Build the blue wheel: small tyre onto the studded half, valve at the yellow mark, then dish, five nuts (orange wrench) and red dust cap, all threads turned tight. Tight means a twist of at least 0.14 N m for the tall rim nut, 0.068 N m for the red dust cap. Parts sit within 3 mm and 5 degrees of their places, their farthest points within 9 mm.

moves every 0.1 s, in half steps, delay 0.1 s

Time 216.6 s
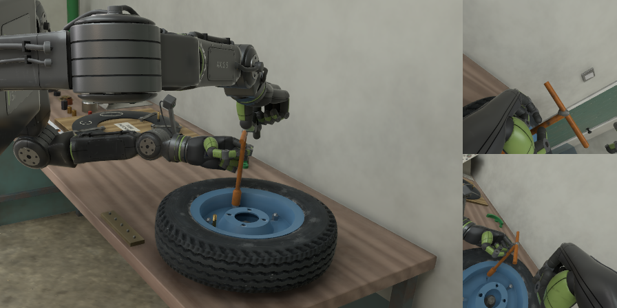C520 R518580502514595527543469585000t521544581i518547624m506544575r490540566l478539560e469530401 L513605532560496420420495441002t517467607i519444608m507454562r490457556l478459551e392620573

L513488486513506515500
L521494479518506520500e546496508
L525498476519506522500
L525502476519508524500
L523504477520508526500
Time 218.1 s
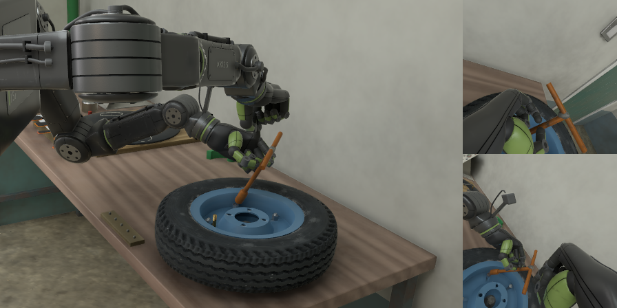C520 R518580502514595527543469585000t521544581i518547624m506544575r490540566l478539560e469530401 L523607523546537419418482446002t516466607i518444609m507454562r490457556l478459551e415616575

L498502499494486500500
L496504499
L497502503
L493500506
L491498507
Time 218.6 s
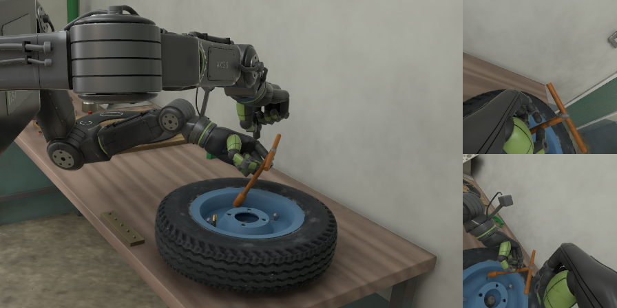C520 R518580502514595527543469585000t521544581i518547624m506544575r490540566l478539560e469530401 L523609523551535422423479440002t516466607i518444609m507454562r490457556l478459551e413618570

L491496505
L490496507498500499500
L488498510494500493500
L484498511488500487500
L479496514484500482500
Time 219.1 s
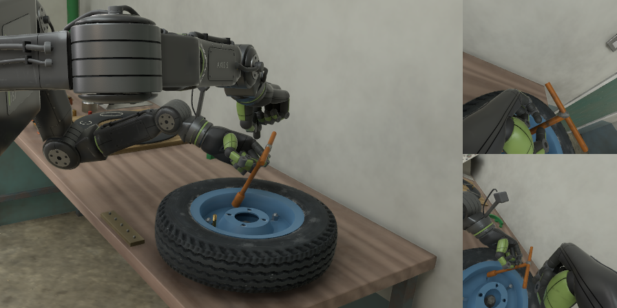C520 R518580502514595527543469585000t521544581i518547624m506544575r490540566l478539560e469530401 L521608525553530420422480441002t517466607i518444609m507454562r490457556l478459551e410618571

L476496519481500478500
L475496522479500477500
L475498522476500475500
L477498521478498475500
L482498518482498480500
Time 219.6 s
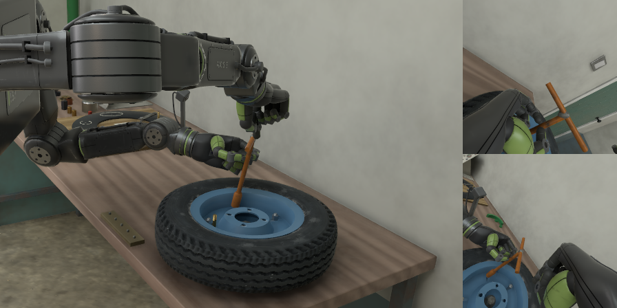C520 R518580502514595527543469585000t521544581i518547624m506544575r490540566l478539560e469530401 L515606530556504417418486444002t517467607i518444609m507454562r490457556l478459551e398619575

L486496510488500487500
L493498504494500493500
hold
L498496499
hold
hold
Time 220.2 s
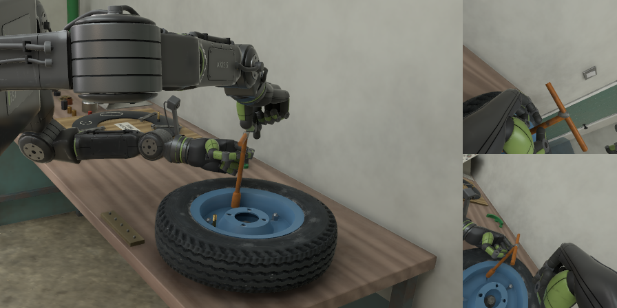C520 R518580502514595527543469585000t521544581i518547624m506544575r490540566l478539560e469530401 L513606532556493418418489445002t517467607i518444609m507454562r490457556l478459551e394618577

hold
L491498498500500494500
L487502499501500487500
L489506499
L496506499
L498502499
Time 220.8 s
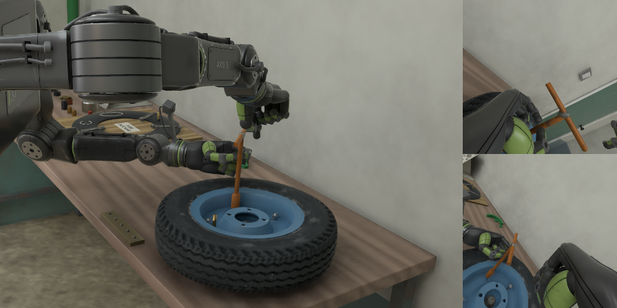C520 R518580502514595527543469585000t521544581i518547624m506544575r490540566l478539560e469530401 L511607532556490418417494445002t517467607i518444609m507454562r490457556l478459551e393617579

hold
hold
R496504530 L498500501
R495510562 L498504501t502495497i501505497
R494514574e527498565 Lt500498499i500502499
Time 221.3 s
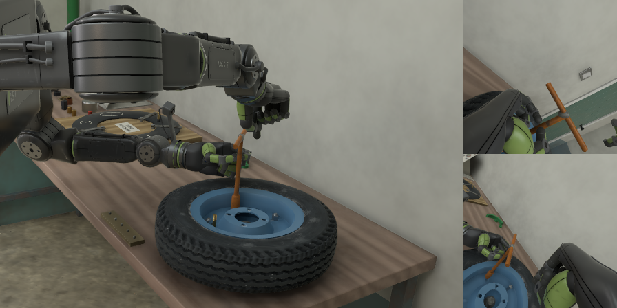C520 R518581504514595527543469585000t521544581i518547624m506544575r490540566l478539560e470530403 L511608532556490418417494445002t517467607i518444609m507454562r490457556l478459551e393617579

R494516568e522496562 Lt500501500i500499500
R494522552e515502548 Lt500504501i500497500
R493530535 Lt500506501i499494500
R493538521 L497500497t500509500i499488499m500501505r500501502l500500503
R490540509502498499500 L497498497502500499500t500505500i499491499m500501506r500502506l500501503
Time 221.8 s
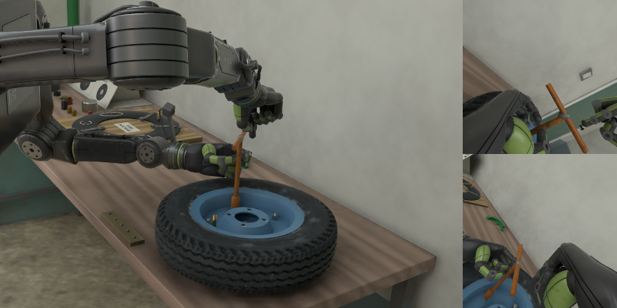C520 R517587520514595527543470585000t521544581i518547624m506544575r490540566l478539560e475531417 L511608532556490418417494445007t517470608i518441609m507454562r490457556l478459551e393617579

R473526499 L496496501511500501500t500501499m500500506r500501504l501502506
R454508498500500500500 L497494505517500501500m499500506l500501504
R437496512 L495494504519498503500m499501505r500502503l500500503
R430496532e505522511 L495494504517494501500m500501504r500502504l500500502
R448498558e511514547 L496494501509490502500
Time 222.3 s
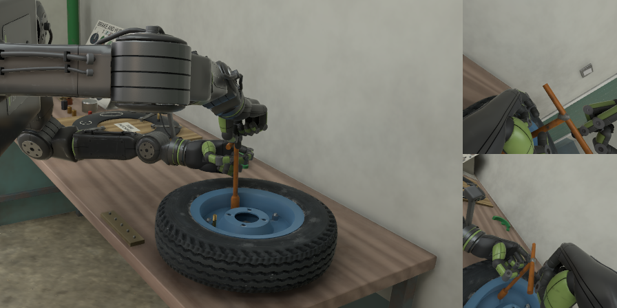C520 R509593523514595527543469585000t521544581i517547624m506544575r490540566l478539560e476538416 L511608533556499417417498444015t517474607i517432608m506456572r490459561l478460557e392617580

R477498575 L498496499502484501500m500500501r500500502e484522436
R518498572 L498498499500480500500m500500501l500500501
R549496557 L498496499499480498500r500499501
R571502522 L497500497500480500500
R576498489i499503501 L497498497500482500500
